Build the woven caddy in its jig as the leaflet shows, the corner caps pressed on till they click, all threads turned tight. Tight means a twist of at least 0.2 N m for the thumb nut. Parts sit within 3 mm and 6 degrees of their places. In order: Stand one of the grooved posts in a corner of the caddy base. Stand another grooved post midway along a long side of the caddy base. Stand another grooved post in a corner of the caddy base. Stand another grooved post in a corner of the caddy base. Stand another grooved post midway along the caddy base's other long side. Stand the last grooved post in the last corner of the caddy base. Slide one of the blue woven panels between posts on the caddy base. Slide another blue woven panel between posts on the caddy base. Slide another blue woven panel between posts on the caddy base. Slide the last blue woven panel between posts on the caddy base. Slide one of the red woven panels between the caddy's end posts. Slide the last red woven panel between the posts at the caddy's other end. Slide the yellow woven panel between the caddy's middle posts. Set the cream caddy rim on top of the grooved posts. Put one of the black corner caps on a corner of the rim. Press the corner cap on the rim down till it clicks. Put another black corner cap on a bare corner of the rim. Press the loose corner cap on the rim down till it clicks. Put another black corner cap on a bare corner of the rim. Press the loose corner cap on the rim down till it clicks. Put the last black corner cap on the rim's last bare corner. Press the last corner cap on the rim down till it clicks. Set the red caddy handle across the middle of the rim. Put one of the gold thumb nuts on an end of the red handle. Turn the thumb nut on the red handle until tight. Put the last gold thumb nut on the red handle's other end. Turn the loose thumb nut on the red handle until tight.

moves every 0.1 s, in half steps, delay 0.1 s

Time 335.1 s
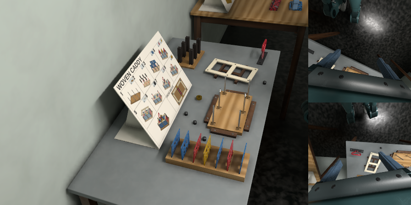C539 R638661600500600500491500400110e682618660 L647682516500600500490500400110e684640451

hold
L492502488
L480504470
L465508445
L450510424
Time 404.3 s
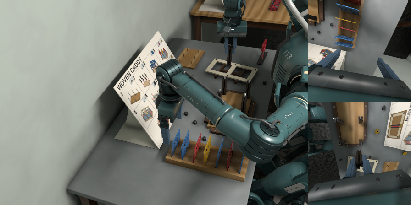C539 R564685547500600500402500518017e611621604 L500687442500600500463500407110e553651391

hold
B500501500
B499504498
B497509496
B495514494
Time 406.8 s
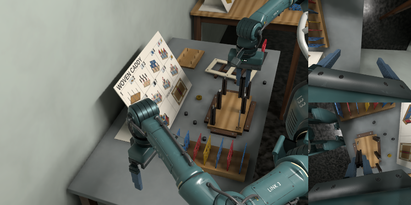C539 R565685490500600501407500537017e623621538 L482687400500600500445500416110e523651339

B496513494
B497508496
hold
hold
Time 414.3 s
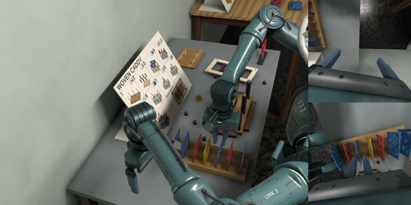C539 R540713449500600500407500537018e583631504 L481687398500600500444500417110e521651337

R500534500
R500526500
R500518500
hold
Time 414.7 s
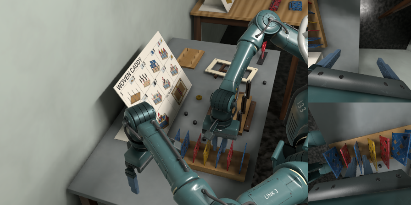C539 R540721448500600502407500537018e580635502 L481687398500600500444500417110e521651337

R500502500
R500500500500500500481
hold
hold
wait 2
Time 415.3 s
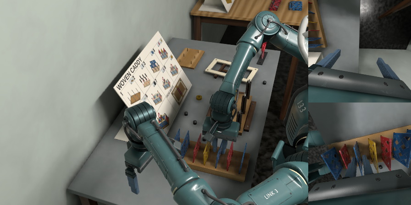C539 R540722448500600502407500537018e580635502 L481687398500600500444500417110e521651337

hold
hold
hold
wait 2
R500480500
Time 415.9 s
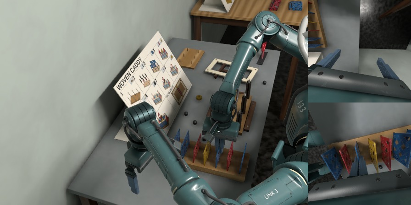C539 R540722448500600502407500537001e580635502 L481687398500600500444500417110e521651337

R500456500
R500428500
R500412504
R506406522e538456519
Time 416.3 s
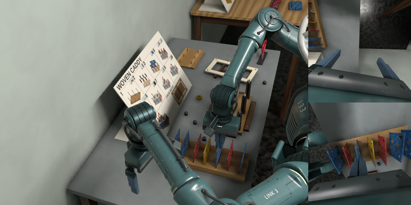C539 R540711448500600502407499537001e584629504 L481687398500600500444500417110e521651337

R513410545
R521428572
R526448590500500500500
R529460600
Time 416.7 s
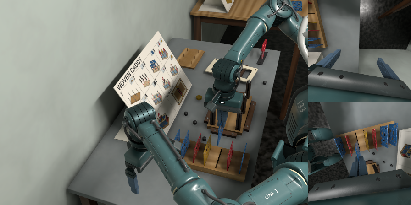C539 R543694459500600502407499537001e595623514 L481687398500600500444500417110e521651337

R528464602
R524470604e566500564
R524478606e567504557
R521486607e563512556
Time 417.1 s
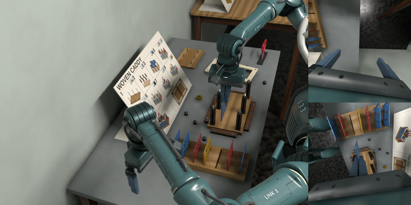C539 R548687481500600501407499537001e608623528 L481687398500600500444500417110e521651337

R520492609500500500500e560518552
R517500610e555524548
R513506610e551526542
R511512610e545528537
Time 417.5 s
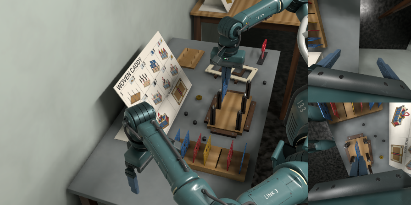C539 R552686500500600501407499537001e618626536 L481687398500600500444500417110e521651337

R510512607e541528531
R511512594e535526526
R510510578e527520518
R507512555
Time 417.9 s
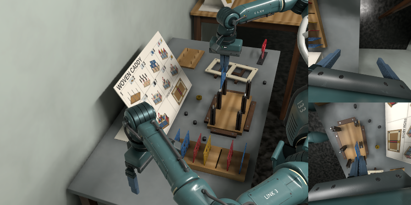C539 R554689524500600501407500537001e628633544 L481687398500600500444500417110e521651337

R504518537
R501518518
R501516507
R500508500
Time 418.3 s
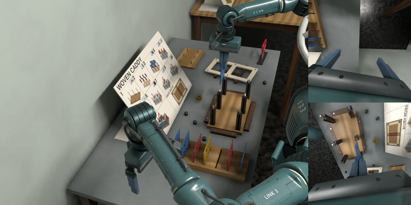C539 R555692531500600501407500537001e629635545 L481687398500600500444500417110e521651337

R498504499
hold
hold
hold
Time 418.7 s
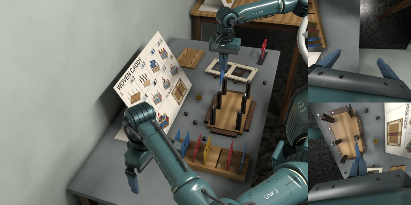C539 R555693531500600501407500537001e629636546 L481687398500600500444500417110e521651337

R501506498
R503514499501500498500
R503520499
R501524498
R500522500
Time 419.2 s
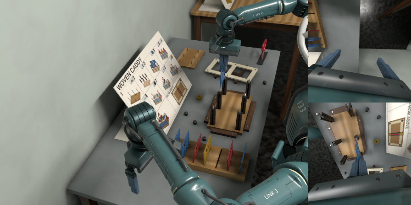C539 R555695531501600501407500537001e629636546 L481687398500600500444500417110e521651337

R500518500
R500512500
R500510500
R499508502
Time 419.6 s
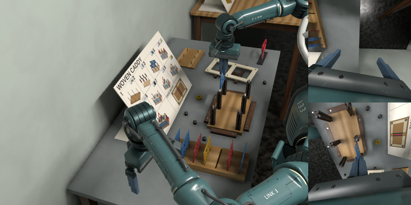C539 R555699531501600501407500537001e628638546 L481687398500600500444500417110e521651337

R500506500
R500506500
hold
R500504500
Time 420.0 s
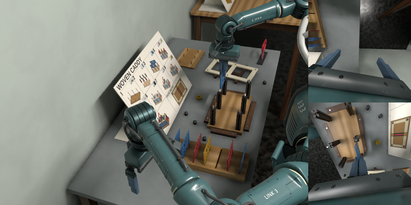C539 R555701531501600501407500537001e628639547 L481687398500600500444500417110e521651337

hold
hold
hold
R500520500
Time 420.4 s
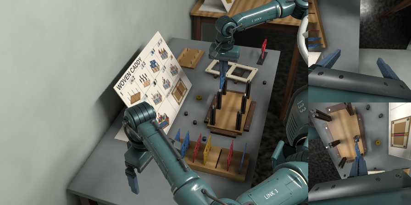C539 R555701531501600501407500537001e628639547 L481687398500600500444500417110e521651337

R500544500
R502564501e493518506
R501568503e493518506
R500560500
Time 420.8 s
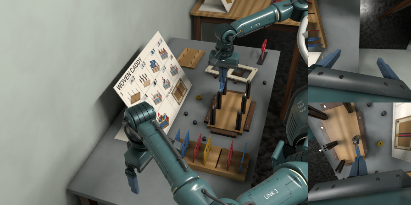C539 R556712531501600501407500537001e627642548 L481687398500600500444500417110e521651337

R500548500
R500530500
R500520500
R500510500
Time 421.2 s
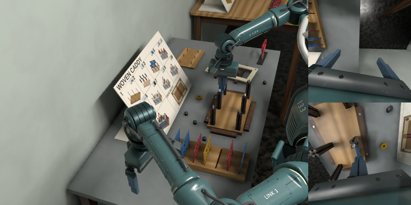C539 R556720531501600502407500537001e625645549 L481687398500600500444500417110e521651337

hold
hold
R500504500500502500517
hold
hold
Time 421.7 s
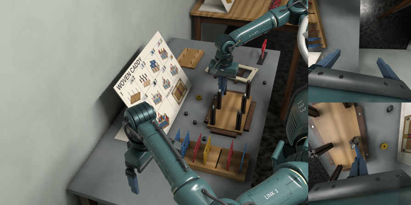C539 R556720531501600501407500538011e625645549 L481687398500600500444500417110e521651337

hold
R500488500
R500468500
R500440500
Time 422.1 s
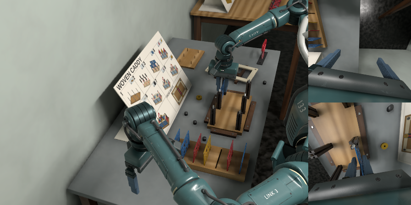C539 R556720531501600502407500538018e626645549 L481687398500600500444500417110e521651337

R502412496
R502414479e508462486
R504438450e498464484
R506470420e486470483
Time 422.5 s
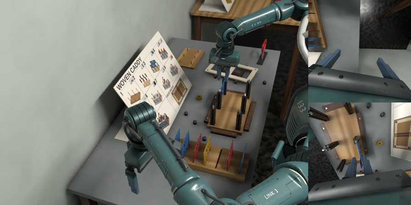C539 R556705529500600502407500538018e628639547 L481687398500600500444500417110e521651337

R506490400e475476483
R509502390e466478479
R508508386e459476474
R508510386e453476468
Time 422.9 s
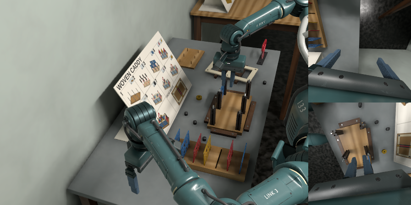C539 R557701507501600502407500538018e621633541 L481687398500600500444500417110e521651337

R506510387498498499500e447476462
R505510389
R503510388
R501512387
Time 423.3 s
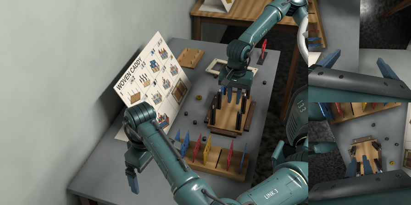C539 R559703484501600502407500537018e609628532 L481687398500600500444500417110e521651337

R500516389
R499516388
R499516388e437488418
R498514394
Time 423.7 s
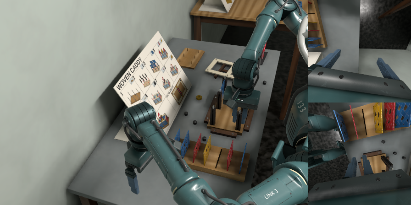C539 R559706463501600502407500537018e598626522 L481687398500600500444500417110e521651337

R499512408
R500514430
R498520454
R498522475
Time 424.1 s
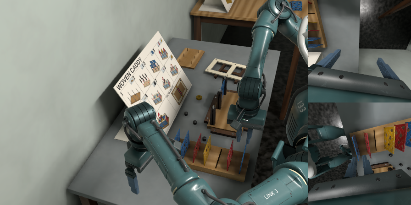C539 R559709444501600502407500537018e588625506 L481687398500600500444500417110e521651337

R500520491
R501512498
R500506500
hold
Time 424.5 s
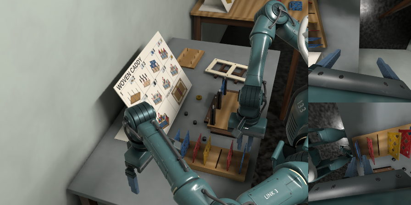C539 R558713441500600501407500537018e585627503 L481687398500600500444500417110e521651337

R500502500
hold
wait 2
R499516502
R499532502
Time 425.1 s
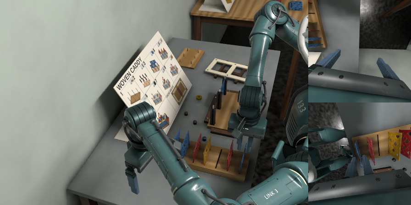C539 R558713441500600501407500537018e585627503 L481687398500600500444500417110e521651337

R499538502
R500532500
R500522500
R500514500
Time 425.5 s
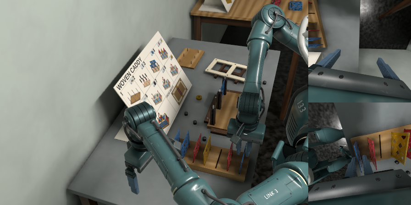C539 R558720441501600501407500537018e583630502 L481687398500600500444500417110e521651337

R500508500
R500504500
hold
R500500500500500500481
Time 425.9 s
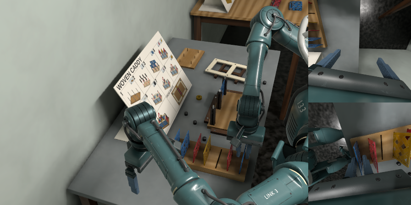C539 R558722441500600501407500537018e582631502 L481687398500600500444500417110e521651337

R500500500
hold
hold
hold
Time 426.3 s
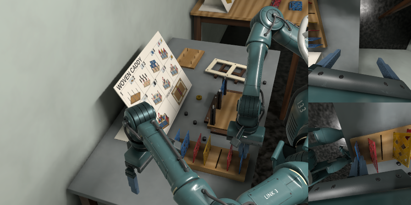C539 R558722441500600501407500537002e582631502 L481687398500600500444500417110e521651337

hold
R500478500
R500452500
R499422502
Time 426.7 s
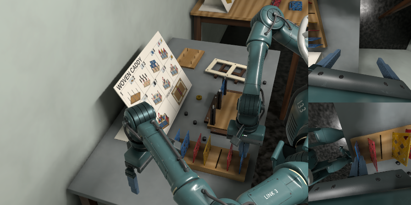C539 R558717441500600501407500537001e584629503 L481687398500600500444500417110e521651337

R499406506
R494402528e542462529
R489410554
R482428582
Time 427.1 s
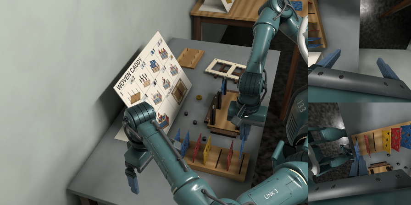C539 R557698447500600501407500537001e592622509 L481686398500600500444500417110e521650337

R479448598
R479462609
R477470612
R478480615
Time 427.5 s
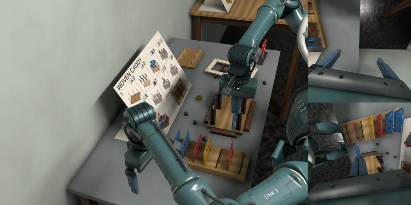C539 R553689468500600501407500537001e602624524 L481687398500600500444500417110e521650337

R480492616e544518550
R481502614
R482506612
R483510604
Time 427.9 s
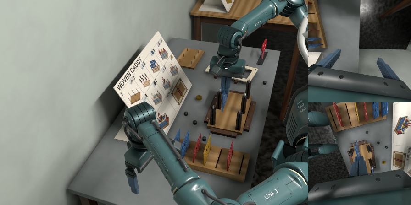C539 R549688492501600501407501537001e610629534 L481687398500600500444500417110e521651337

R485512589
R488514567
R492516544
R497518523
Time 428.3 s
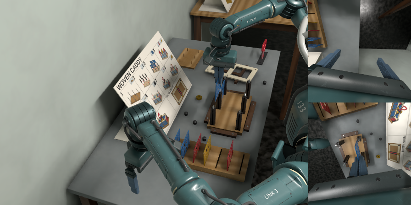C539 R546691507501600501407501537001e614634539 L481687398500600500444500417110e521651337

R499516508499502502500
R500510500
R500504500500500500500
hold
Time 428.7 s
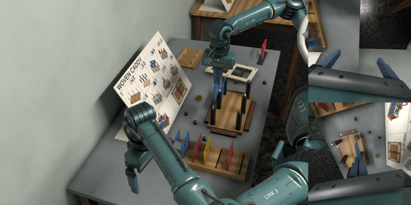C539 R546693508500600501407500538001e614635540 L481687398500600500444500417110e521651337

hold
hold
R499504497503500499500
R499510497
R500518500
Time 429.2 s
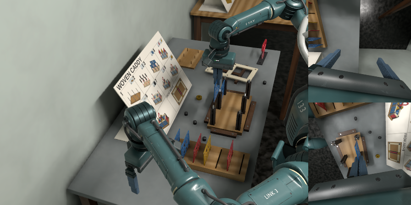C539 R546694508501600502407500537001e613635539 L481687398500600500444500417110e521651337

R500522500
R500522500e496502498
R500518500
R500512500
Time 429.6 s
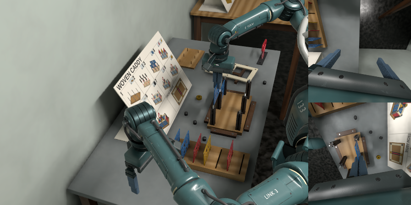C539 R546698508501600502407500537001e613636539 L481687398500600500444500417110e521651337

R500508500
R500506500
R500506500501500498500
R500506500
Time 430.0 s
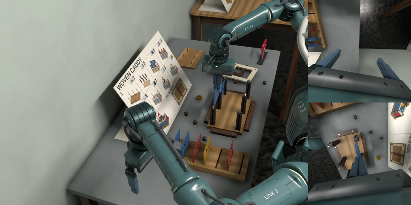C539 R546700508501600502407500537001e612636539 L481687398500600500444500417110e521651337

R500506500
hold
hold
hold
R500522500
